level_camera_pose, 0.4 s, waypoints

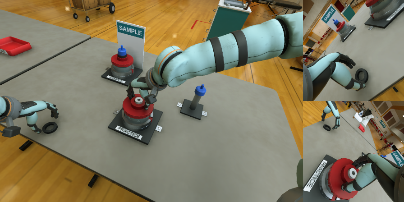R -8 350 338, 1 100 0, -75 1 66, 56, tips 13 5 104, 17 73 105, 3 73 105. L -305 422 281, 0 100 0, -31 0 -95, 52, tips 13 -7 105, 18 -72 105, 4 -71 105. Base. Head -24 32. Camera 1260, 7 71 70, 99 -10 0
R498588335501600500425501566056t500500500i500500500m500500500 L424606320500600500469500405052t500500500i500500500m500500500 B500500500 E500500

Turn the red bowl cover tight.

R498587335501600500400501499056
